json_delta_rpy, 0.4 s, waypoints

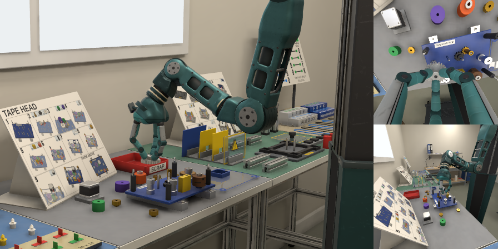R 422 -134 992, 0 0 -100, -96 -28 0, 17, tips 0 -16 152, 14 8 152, -14 8 152. Base. Camera 201 1552 1401, 7 -98 -19, -100 -8 3

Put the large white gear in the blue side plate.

{"arm": {"position": {"x": -17.7, "y": -36.9, "z": -17.7}, "rotation": {"roll": -0.4, "pitch": 0.4, "yaw": 0.2}, "grip": 0.01, "thumb": {"thumb_x": 0.0, "thumb_y": 8.6, "thumb_z": -3.8}, "index": {"index_x": -10.2, "index_y": -5.8, "index_z": -5.3}, "middle": {"middle_x": 10.2, "middle_y": -5.8, "middle_z": -5.3}}}
